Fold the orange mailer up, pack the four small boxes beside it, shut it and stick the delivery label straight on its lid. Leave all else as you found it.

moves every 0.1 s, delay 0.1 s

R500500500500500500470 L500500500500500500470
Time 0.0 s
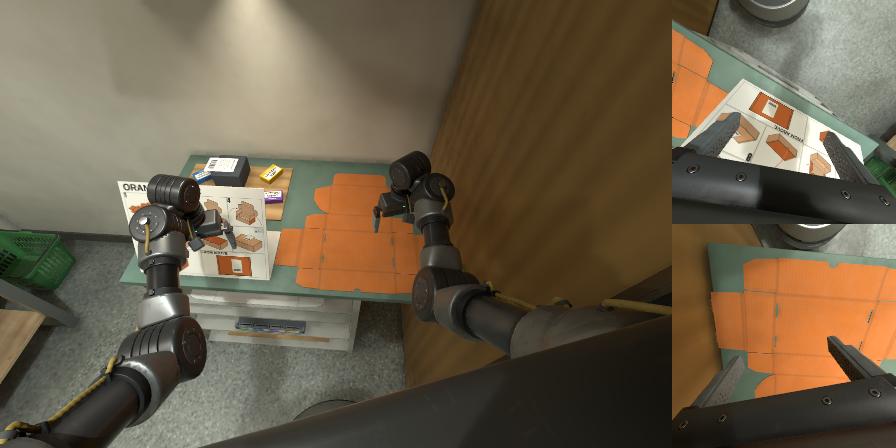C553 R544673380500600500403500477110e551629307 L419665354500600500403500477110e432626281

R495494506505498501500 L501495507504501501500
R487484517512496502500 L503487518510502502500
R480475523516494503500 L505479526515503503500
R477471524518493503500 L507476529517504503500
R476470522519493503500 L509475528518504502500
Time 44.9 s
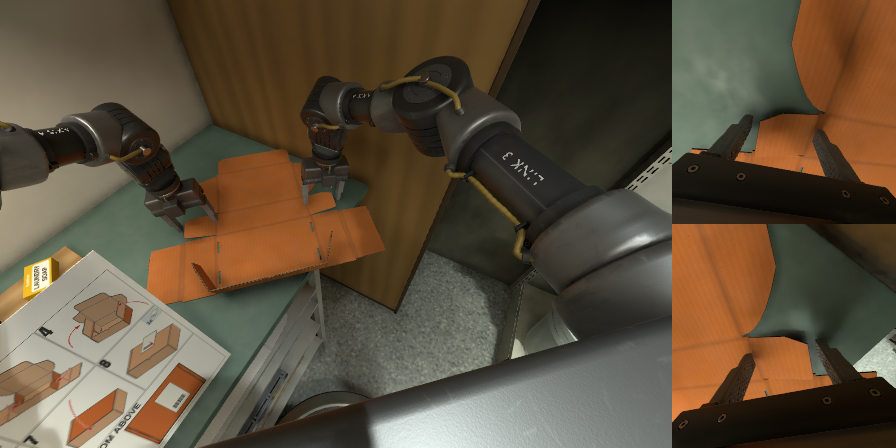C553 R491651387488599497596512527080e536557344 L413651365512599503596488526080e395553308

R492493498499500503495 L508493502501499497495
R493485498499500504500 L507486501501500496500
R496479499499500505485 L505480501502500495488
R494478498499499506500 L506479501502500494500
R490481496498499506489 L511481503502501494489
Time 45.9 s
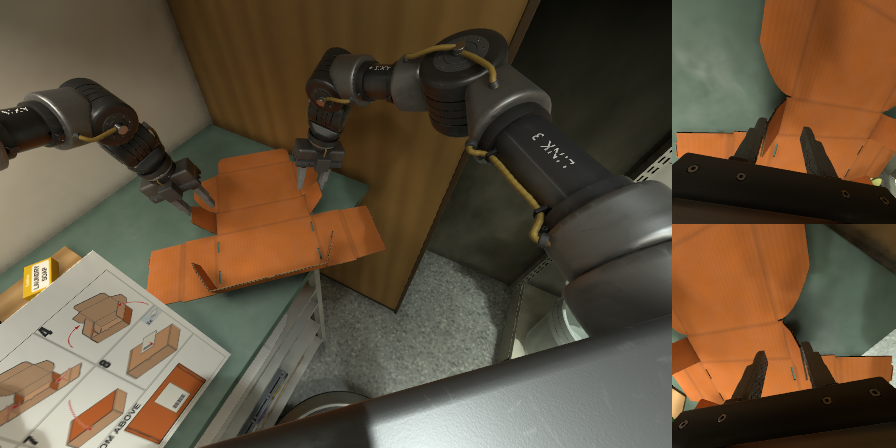C553 R482636385472596493592529526046e543550346 L421637368528596508592471526045e388548304

R495518499497500509475 L504517503502500491475
R502527505 L495527503
R505525507 L491524503
R503514504 L494514501
R502504501
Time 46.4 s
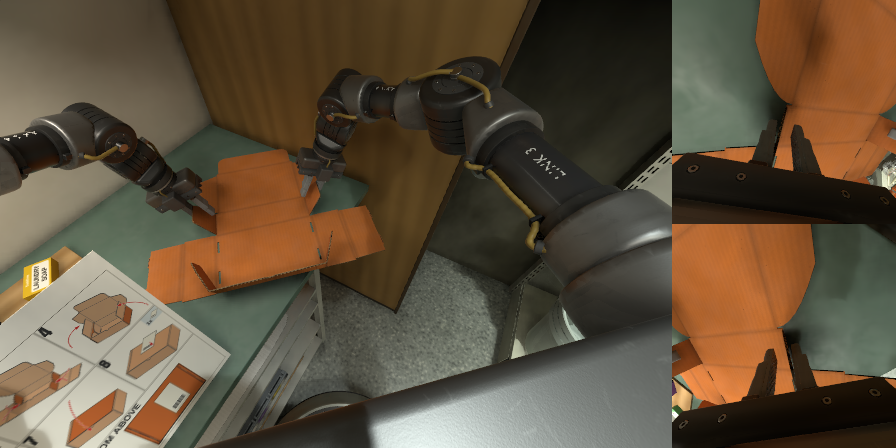C553 R483646386464593490589537525021e545558345 L420646369536593509589463525020e387556303

L501499499501500500500
R501499500500500500479 L501499499501500500480
R500500500
hold
hold
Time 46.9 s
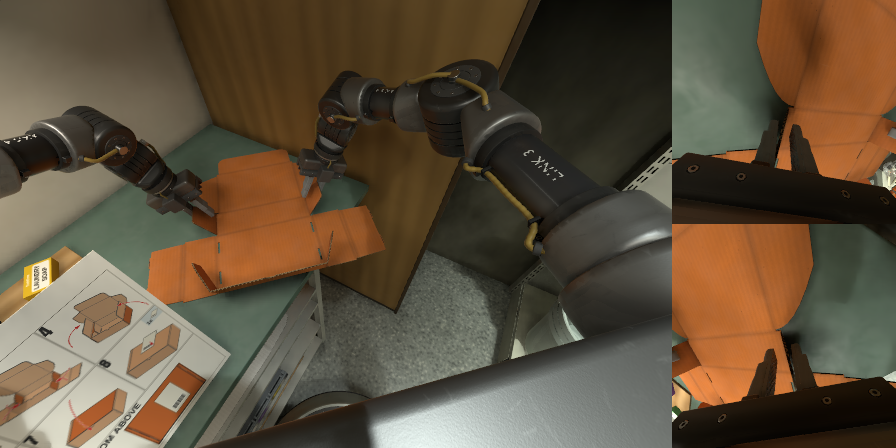C553 R483646386464593490589537525007e545559346 L420646369536593510589462525004e387556303

hold
hold
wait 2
R502497498508499508500 L498498497510501498500
R504493496517499515500e576513506 L498494494521501496500
R505491493522498520500e588520500 L498492492529502495500
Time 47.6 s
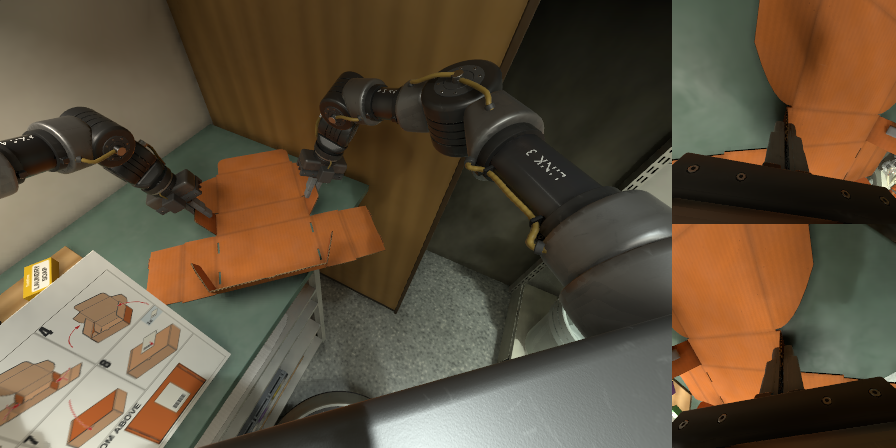C553 R483646386458591496587542528003e559561347 L420645368539590518588458521002e377557296

R505491492523496521500 L499492490530503495500
R505492492523494521500 L498492490531505495500
R505492491524493520500 L499493489531506496500
R508494488522492518500 L500495490528510496500
R512496485518490516500 L502497491522516496500
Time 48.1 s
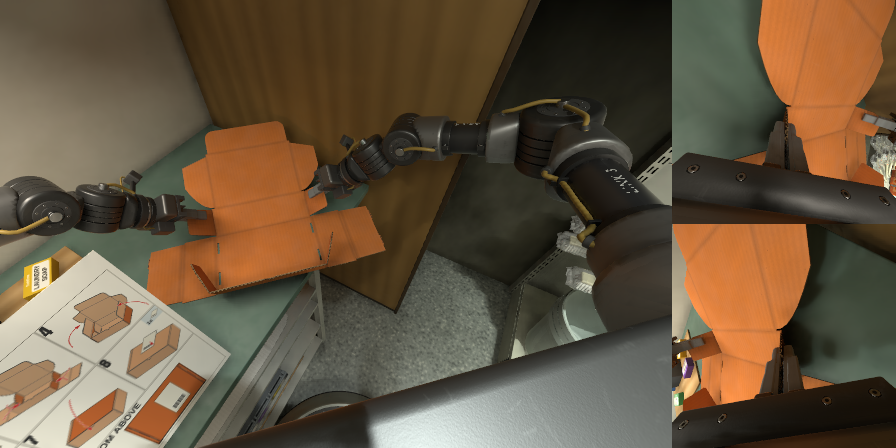C553 R486641382429566523566553553002e591573341 L420641364550566556584446489002e358568274

R515499483514488512500 L504500493515524498500
R516500482512486508500 L505502494510529501500
R516502481511485505500 L505504496507532503500
R516503481511484503500 L504504497507532506500
R516503481512484501500 L503504498508532508500
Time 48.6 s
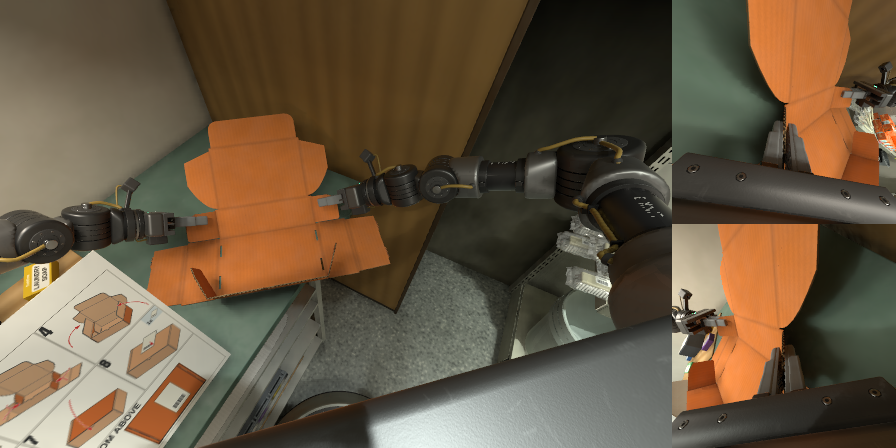C553 R493641374414546519544551574007e603580334 L423641361576551541565448444007e361571278

R515504481513483498500 L502505499509532510500
R510505483516479493500 L496506501514533511500
R505508485519475486500 L491508503519534512500
R500512488523473480500e478466520 L487510506524534514500
R499512491525475476500e474460521 L486510509526532516500
